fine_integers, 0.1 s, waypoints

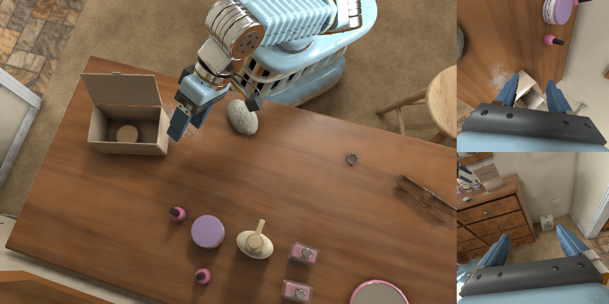R 343 -278 940, 67 63 -40, 66 -75 -6, 94. L 524 467 988, 62 16 -77, 71 32 63, 56. Camera 525 754 1679, -7 -28 -96, -88 46 -7
34291,-27829,93955,-21787,-7781,-13961,9400,52414,46742,98760,14538,21534,7054,5621

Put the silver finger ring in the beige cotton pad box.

34327,-27922,93896,-21788,-7768,-13982,9400,48718,48990,97868,11586,23089,6808,5621
